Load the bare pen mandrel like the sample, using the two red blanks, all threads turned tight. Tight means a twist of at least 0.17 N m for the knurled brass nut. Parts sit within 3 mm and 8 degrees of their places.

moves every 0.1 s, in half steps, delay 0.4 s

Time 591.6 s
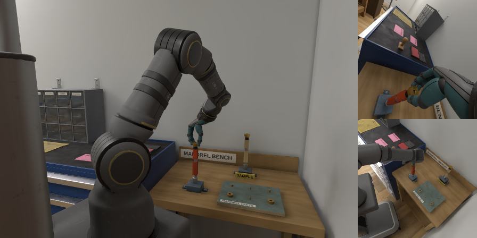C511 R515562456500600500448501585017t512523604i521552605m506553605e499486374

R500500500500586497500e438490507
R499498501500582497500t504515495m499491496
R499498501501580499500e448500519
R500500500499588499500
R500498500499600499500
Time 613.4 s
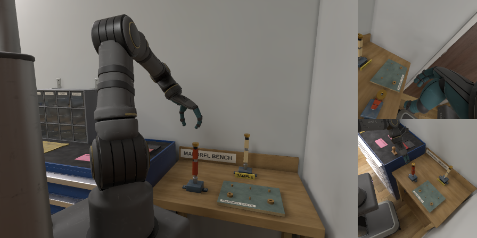C511 R510541443510599514580500440045t513511604i520568605m506568605e465479375

hold
hold
hold
hold
hold
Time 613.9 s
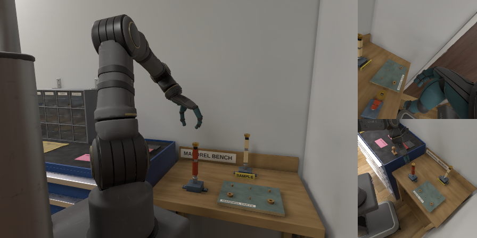C511 R510541443510599514580500440045t513511604i520568605m506568605e465479375

done
